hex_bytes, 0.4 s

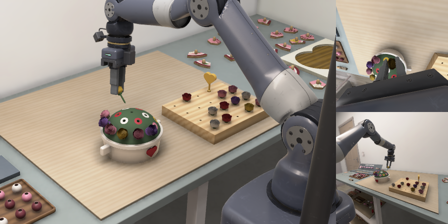R -118 733 1403, -3 97 -23, 42 22 88, 21. Base. Camera 881, 2 50 87, 100 -3 0

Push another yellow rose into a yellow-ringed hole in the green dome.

95771A89C80F6A99B2DB0800800800
